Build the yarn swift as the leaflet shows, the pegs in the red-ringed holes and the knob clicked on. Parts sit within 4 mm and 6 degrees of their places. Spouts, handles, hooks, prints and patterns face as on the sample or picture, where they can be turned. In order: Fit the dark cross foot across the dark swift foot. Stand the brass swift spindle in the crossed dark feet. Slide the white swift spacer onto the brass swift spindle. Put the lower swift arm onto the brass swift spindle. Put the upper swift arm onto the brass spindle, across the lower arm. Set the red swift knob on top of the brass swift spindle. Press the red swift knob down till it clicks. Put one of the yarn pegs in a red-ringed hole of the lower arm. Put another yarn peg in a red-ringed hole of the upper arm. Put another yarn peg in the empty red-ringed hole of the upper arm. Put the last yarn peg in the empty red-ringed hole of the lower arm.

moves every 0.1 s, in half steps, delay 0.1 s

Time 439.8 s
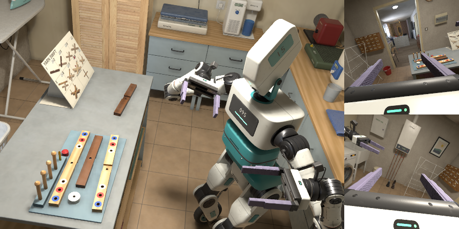C538 R551680499489507401404472509128e531734604 L584686415400507503504509599128e682748430

B526501532
B538501547
L499502496 B546502558
B552503565
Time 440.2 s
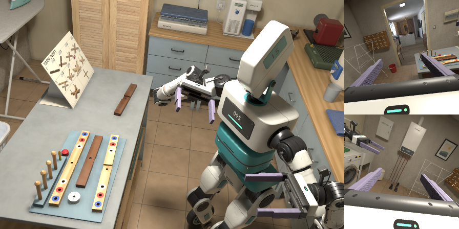C538 R546680484500507400404472498128e517734590 L587686404401507492493510599128e683748429

R502500496 B554504569
B554504569
R502500499 B550503564
B544502555
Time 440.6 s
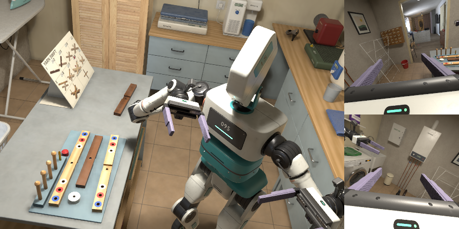C538 R541680453521507402406473478128e491734551 L598686384404507471472509596128e687748429

B534502544
B523501530
R501498504 L501498504 B511500514
B506500498
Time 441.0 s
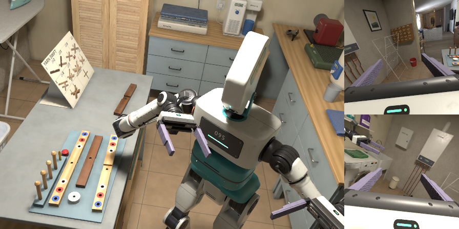C538 R541680435533507406410473467128e479734523 L606686374409507460461509592128e689748429

L498498504 B513500481
B526499466
R491504494 L491504494 B538498453
L490502497 B547498442
